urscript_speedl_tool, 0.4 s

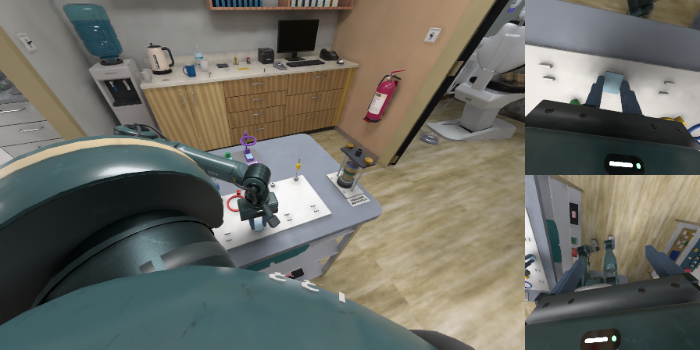R 388 186 -23, 0 100 0, 69 0 -72, 110. L -14 516 303, 0 100 -1, -96 0 -27, 30. Base. Head 46 44. Camera 545, 0 69 72, 100 0 0

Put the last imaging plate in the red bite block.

speedl(in_tool([0.000, 0.000, 0.000, 0.00, 0.00, 0.00]), a=5) # right
rq_move(0) # right
speedl(in_tool([-0.017, 0.005, -0.110, 0.00, 0.00, 0.00]), a=5) # left
rq_move(196) # left
set_base([0.000, 0.000, 0.000])
set_head([0.00, 0.00])
